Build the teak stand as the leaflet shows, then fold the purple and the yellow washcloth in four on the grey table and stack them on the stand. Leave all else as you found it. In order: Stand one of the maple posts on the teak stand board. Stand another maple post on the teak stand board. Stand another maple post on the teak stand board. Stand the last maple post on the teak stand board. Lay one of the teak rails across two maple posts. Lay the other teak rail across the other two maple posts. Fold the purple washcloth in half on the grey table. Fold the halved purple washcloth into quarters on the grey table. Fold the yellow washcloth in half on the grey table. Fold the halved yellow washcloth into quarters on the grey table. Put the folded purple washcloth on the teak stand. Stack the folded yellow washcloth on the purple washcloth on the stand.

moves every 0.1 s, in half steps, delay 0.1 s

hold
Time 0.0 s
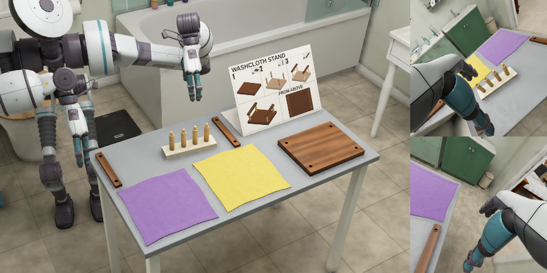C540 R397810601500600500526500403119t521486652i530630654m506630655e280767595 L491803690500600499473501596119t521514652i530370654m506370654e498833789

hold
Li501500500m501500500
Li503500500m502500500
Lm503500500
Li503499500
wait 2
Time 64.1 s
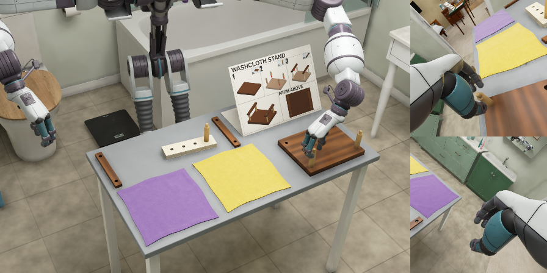C540 R371777579500600500566500425040t521528653i534588655m509589654e297719696 L608828627500600500577500564036t521471653i534414655m509414654e628736747

L470438510500506500500e507472517
L441442520501514502500e505472517
L416454528501522502500e504480514
L402474534502528499500
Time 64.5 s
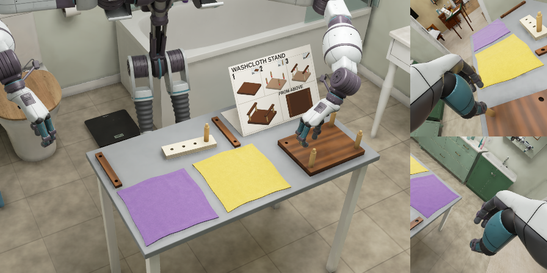C540 R372777579500600500566500425040t521528653i534588655m509589654e298719696 L600816630500600499581500558036t521471653i534414655m509414654e629731750

L396492538502534499500
L396498536501536502500
L398502535501538502500e497502480
L400506535502540501500e494500470
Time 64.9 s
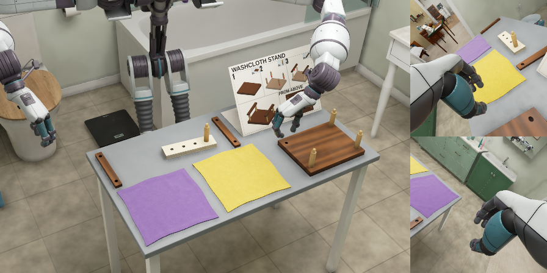C540 R371777579500600500566500425040t521528653i534588655m509589654e297719696 L579814638501600499593500538036t521471653i534414655m509414654e629730751

L401504532502540501500e493504467
L403506534502540501500e492508463
L403508534501538502500e491508459
L403508534501538502500e488508456
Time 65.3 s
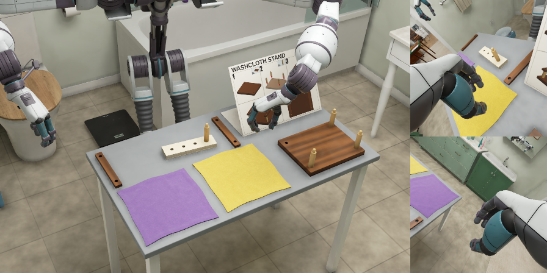C540 R371778579500600500566500425040t521528653i534588655m509589654e297719696 L558816646501600500600499509036t521471653i534414655m509414654e628731745

L402508534501538502500e487506450
L398510535502538501500
L396510536502536499500
L395508534500534500500
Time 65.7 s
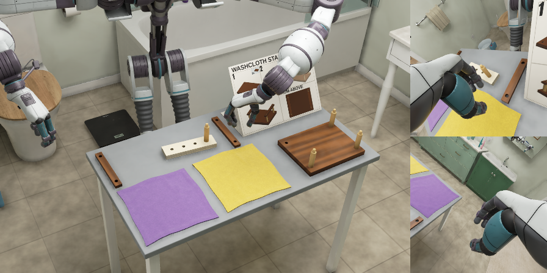C540 R372778580500600500566500425040t521528653i534588655m509589654e298719695 L537817654500600500598500482036t521471653i534414655m509414654e625732735

L396512538501530502500e475512436
L398514537502522501500e473512439
L405514533502514499500e472512443
L424514526501508502500e479514458
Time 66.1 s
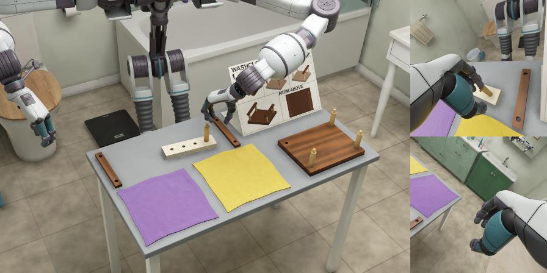C540 R372777579500600500566500425040t521528653i534588655m509589654e297719696 L516819661501600500593499463036t521471653i534414655m509414654e620735722

L447516520
L474508511
L491502504
L500500500
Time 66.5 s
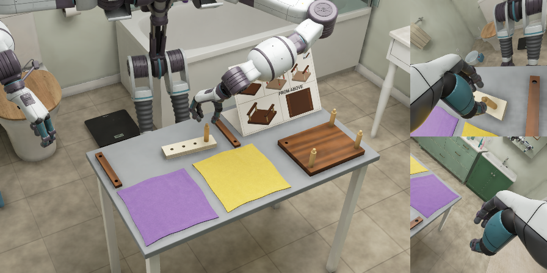C540 R371777579500600500566500425040t521528653i534588655m509589654e297719696 L506822665500600500592500461036t521471653i534414655m509414654e617737715

L500500500500500500500
hold
Lt501498500i500502500
L501510498
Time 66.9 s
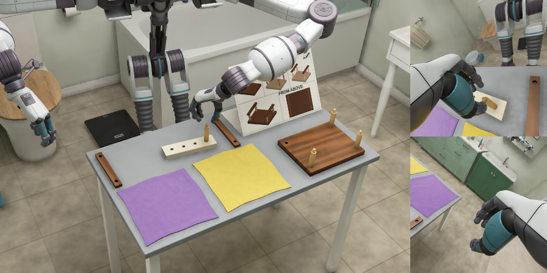C540 R371777579500600500566500425040t521528653i534588655m509589654e297719696 L506822665500600500592500461036t521471653i534414655m509414654e617737715

L501524496t501494499i499504499m500502499
L499540496t500498500i500501500m501502500
L498548499t500498500i500502500m500501500
L500544500t500495499i500503499m500502499e495516495
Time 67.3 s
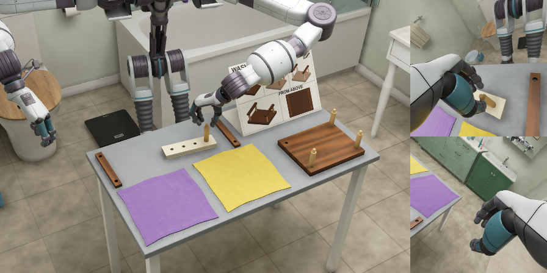C540 R371777579500600500566500425040t521528653i534588655m509589654e297719696 L506828665500600500592500461030t522467653i534417655m509415654e616740714

L500534500t500501500i500499500m500501500
L501520502i500499500
hold
hold
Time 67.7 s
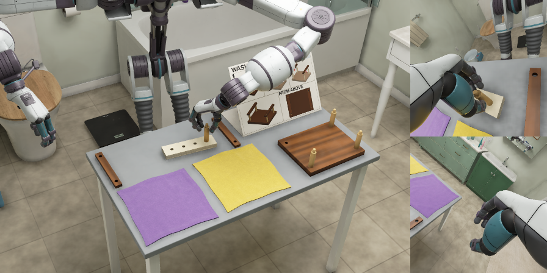C540 R371777579500600500566500425040t521528653i534588655m509589654e297719696 L506834665500600500592500461029t522467653i534417655m509416654e615743713

Li500501500
Lt500497500i500504500m500503500
Lt500496500i500505500m500504500
Lt500496500i500505500m500504500
Lt500496500i500505500m500504500
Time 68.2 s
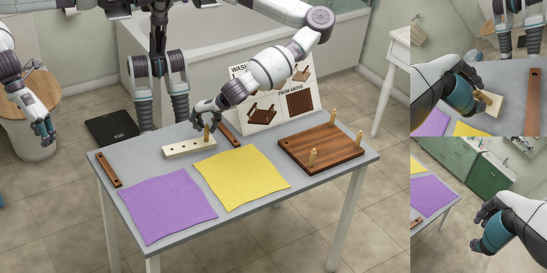C540 R371777579500600500566500425040t521528653i534588655m509589654e297719696 L506834665500600500592500461025t522465653i534420655m509418654e615743714

Li500505500m500504500
Lt500497500i500505500m500504500
Lt500497500i500505500m500504500
Lt500499500i500503500m500504500
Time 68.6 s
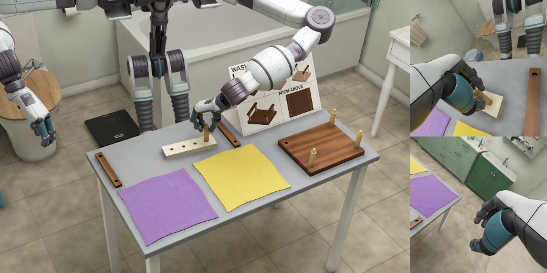C540 R371777579500600500566500425040t521528653i534588655m509589654e297719696 L506834665500600500592500461017t522462653i534426655m509423654e615743714

Lt500501500i500500499m500504500
Lm500505500
Li500499500m500505500
Lt500495499i499502500m500500499
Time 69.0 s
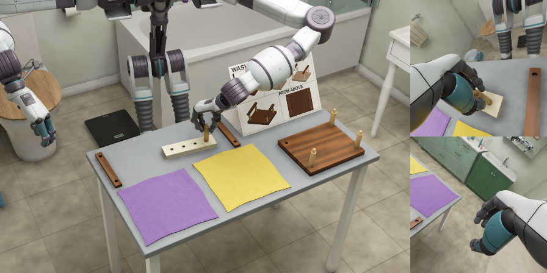C540 R371777579500600500566500425040t521528653i534588655m509589654e297719696 L506834665500600500592500461015t522463653i534427654m509428654e615743714

Lt500490498i499504499m500500499
Lt500491498
Lt501492498i499505498m500502499
Lt502492498i499506499m500503499
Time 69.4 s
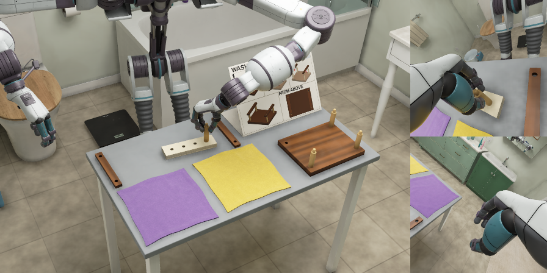C540 R371777579500600500566500425040t521528653i534588655m509589654e297719696 L506834665500600500592500461012t521460653i534426655m509428654e615743714

hold
Li499506498
hold
L499488498
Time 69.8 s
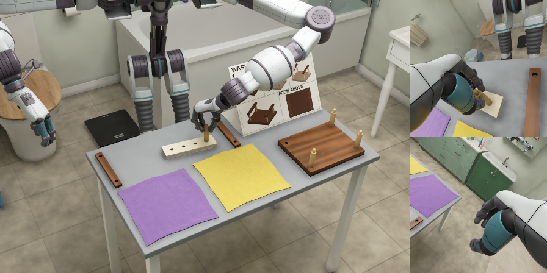C540 R371777579500600500566500425040t521528653i534588655m509589654e297719696 L506834665500600500592500461011t521460653i534427655m509429654e615743714

L499472498
L506464498
L515468502
L537470500500496500500e519476532
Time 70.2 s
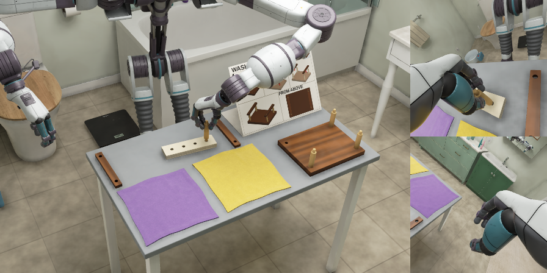C540 R371777579500600500566500425040t521528653i534588655m509589654e297719696 L507829664500600500592500461011t521460653i534427655m509429654e616741714

L566468499500490500500e531472556
L590466497500482500500e538472579
L603470499502476499500t501491498e542476594
L609466498500470500500e537472600
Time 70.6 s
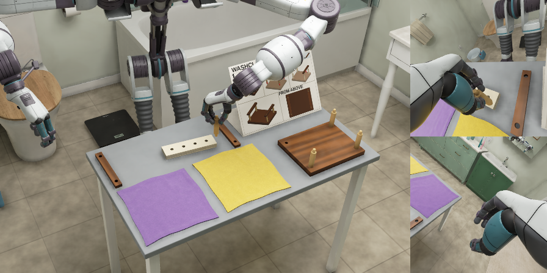C540 R371778579500600500566500425040t521528653i534588655m509589654e297719696 L519823664500600500595500468011t521460653i534427655m509429654e621736725

L610472500500468500500e531476599
L603472498500468500500t502490497i499507498m499503498e525478595
L596476497502468499500e518482582
L586484498502470499500t502492498i499506499m500503499e513488571
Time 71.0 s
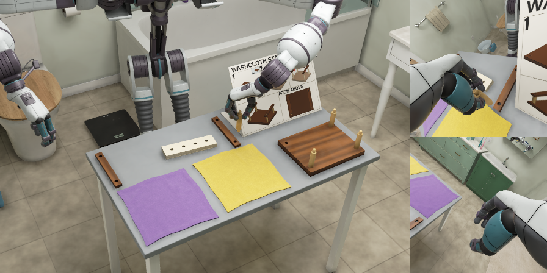C540 R372777579500600500566500425040t521528653i534588655m509589654e297719696 L541816663500600500599500490011t521460653i534427655m509429654e628731746

L578488496499474498500i499506498m500502499e508490560
L582494499499474498500e505492559
L597498499500472500500m500502499e504492563
L610508500500470500500e504496561
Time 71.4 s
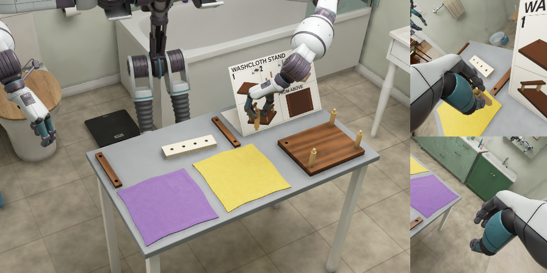C540 R371777579500600500566500425040t521528653i534588655m509589654e297719696 L559813663500600500599500510011t522459653i534427655m509429653e630729760

L611516497499472498500e502500553
L599534499499476498500t501492498i498507498e500502531
L584546498499484498500t501490497
L556556500499492498500t501489497i498508497m500503499
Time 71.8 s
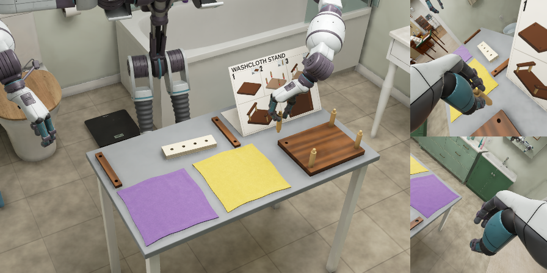C540 R372777579500600500566500425040t521528653i534588655m509589654e297719696 L581817662500600500595500530011t522459653i534427655m509429653e631728771

L529546499499496498500t502488497i498509497
L510528497
Lt502489497
Lt501493498i499507498m500501500
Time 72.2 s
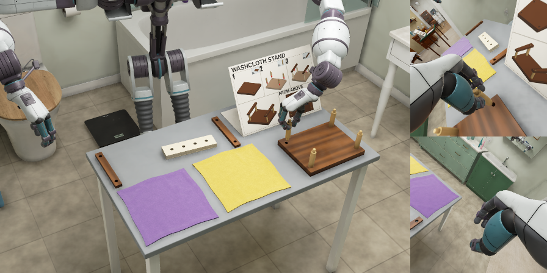C540 R372777579500600500566500425040t521528653i534588655m509589654e297719696 L589826662500600500594500534010t521459653i534427655m509429653e630731770

hold
L498500501
L499504502
L499506504
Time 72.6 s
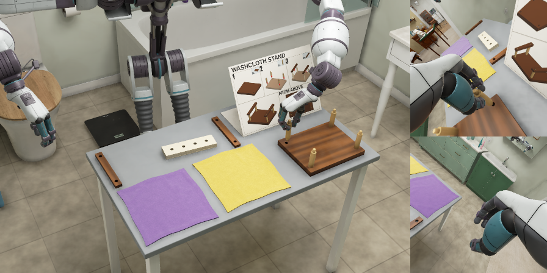C540 R371777579500600500566500425040t521528653i534588655m509589654e297719696 L589827662500600500594500534011t521459653i534427655m509429654e630731770

L499508504
L499508504
L501508504
L500506500
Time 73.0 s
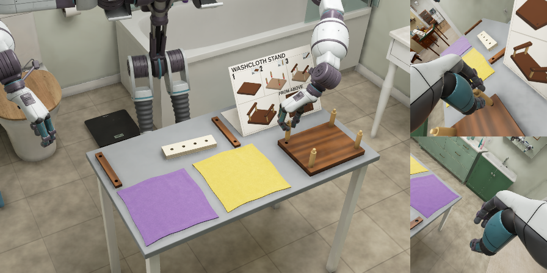C540 R371777579500600500566500425040t521528653i534588655m509589654e297719696 L589828663500600500594500534011t521459653i534427655m509429654e630731771

L498506499
L497506497
L498506499
L499506498
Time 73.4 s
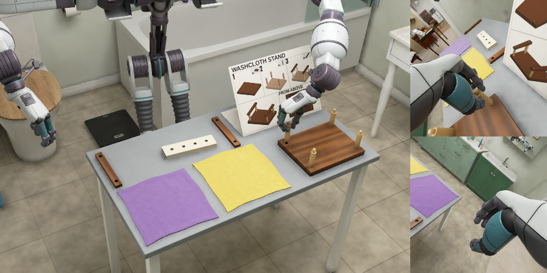C540 R372777579500600500566500425040t521528653i534588655m509589654e297719696 L589829663500600500594500534011t521459653i534427655m509429654e630731770

L500506500
L502506499
L504508501
L502510499
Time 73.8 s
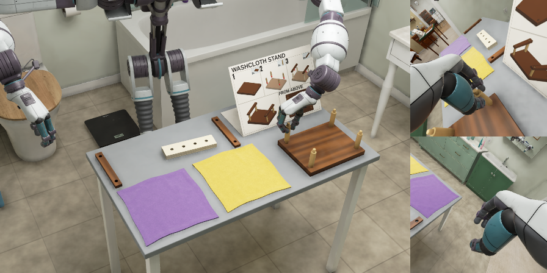C540 R371777579500600500566500425040t521528653i534588655m509589654e297719696 L589831662500600500594500534011t521459653i534427655m509429654e630732770

L502512499t502492498
L502510499
L502510499
L502510499
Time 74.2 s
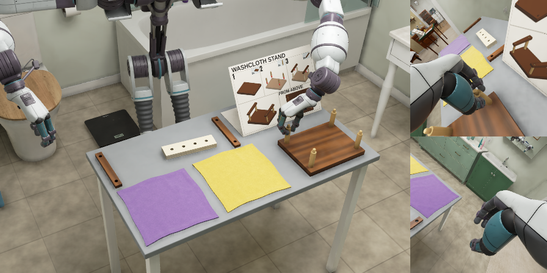C540 R371777579500600500566500425040t521528653i534588655m509589654e297719696 L589833662500600500594500534011t521459653i534427655m509429654e630733769

L502508499
Lt502492498
L500500500t503490497i498508497m500502499
hold
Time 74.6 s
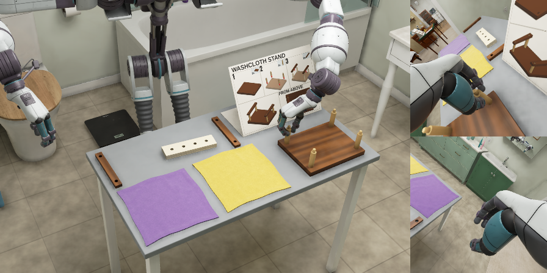C540 R371777579500600500566500425040t521528653i534588655m509589654e297719696 L589834662500600500594500534011t521459653i534427655m509429654e630733769

hold
hold
hold
hold
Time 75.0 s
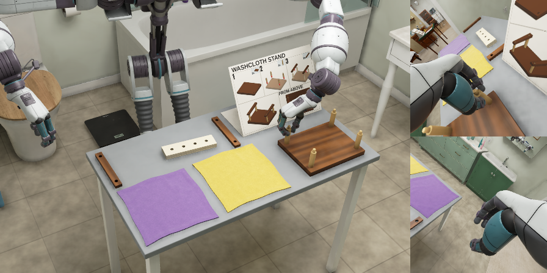C540 R371777579500600500566500425040t521528653i534588655m509589654e298719696 L589834662500600500594500534010t522459653i534427655m509429654e630733769

Lt501495499i499505499m500501500
Lt500499500i500501500m500501500
Lt500501500i500499500m500499500
hold
Lt500501500i500499500m500498500
Li500499500m500498500
Lt500504500i500495500m500495500
Lt500509500i500489499m500488500
Lt500510500i499489499m500488500
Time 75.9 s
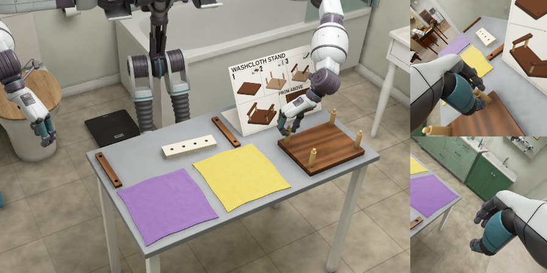C540 R371777579500600500566500425040t521528653i534588655m509589654e297719696 L589834662500600500594500534016t521462653i535424655m509426654e630733769

Lt500506500i499493500m500491501
Lt500502500
hold
L500492500i500499500m500499500
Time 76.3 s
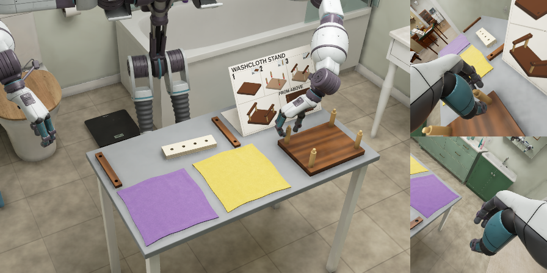C540 R371777579500600500566500425040t521528653i534588655m509589654e297719696 L589834662500600500594500534036t521471653i534413655m509414655e630733769

L500478500m500499500
L500464500
L498456501
L489454499
